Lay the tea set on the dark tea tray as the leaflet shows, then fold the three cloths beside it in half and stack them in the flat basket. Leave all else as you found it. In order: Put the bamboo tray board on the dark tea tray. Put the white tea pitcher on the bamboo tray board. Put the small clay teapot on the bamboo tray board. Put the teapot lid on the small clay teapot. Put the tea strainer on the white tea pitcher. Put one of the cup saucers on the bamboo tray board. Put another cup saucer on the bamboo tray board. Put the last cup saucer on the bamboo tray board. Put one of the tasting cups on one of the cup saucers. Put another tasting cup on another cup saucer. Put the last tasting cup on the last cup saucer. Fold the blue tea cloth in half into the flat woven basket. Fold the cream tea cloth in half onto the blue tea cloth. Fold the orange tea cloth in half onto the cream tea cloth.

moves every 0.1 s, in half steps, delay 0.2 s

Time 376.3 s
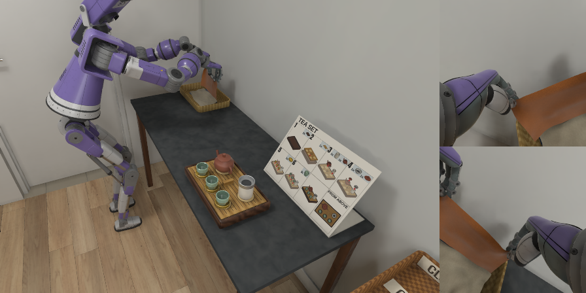C535 R496668666518598510586479547000t514536623i521547625m507547622r487547621e445635577 L478670716518598510415521453000t515451620i523443626m504446625r487451622e377646690

R490510492 L484512492498500500500
R488510493 L483512490498502500500
R488512495 L481510490
R486512495 L482510492
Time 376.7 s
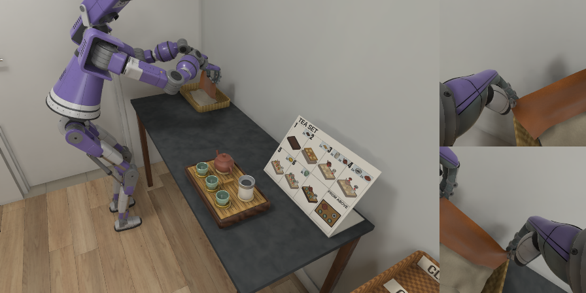C535 R494671664518598510586479547000t514536623i521547625m507547622r487547621e444637575 L475673714518598510414521453000t515451620i523443626m504446625r487451622e372650691

R488510495500502500500 L484508492
R490510494 L483510490
R488510495 L484510492
R488510495 L484510492500502500500
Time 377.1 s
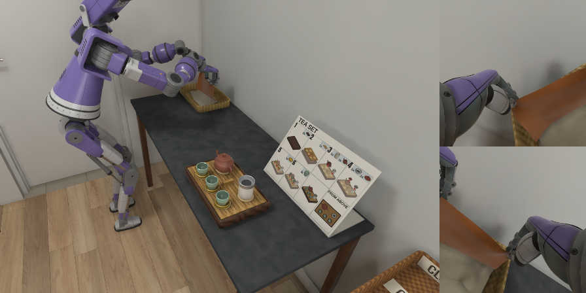C535 R491674663519598510586479546000t514536623i521547625m507547622r487547621e443639573 L471675712518598510414521453000t515451620i523443626m504446625r487451622e368653691

R493506496 L488506495
R495504497 L493506496
hold
hold
